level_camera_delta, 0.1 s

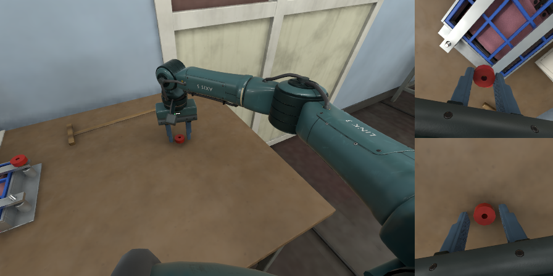R -88 436 475, 0 100 0, -97 0 -23, 46. L -486 318 291, 0 100 0, -85 0 53, 31. Base. Head -17 43. Camera 456, 0 68 73, 100 0 0

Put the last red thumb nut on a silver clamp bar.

R500500500500500500472 L500500500500500500487 B500500500
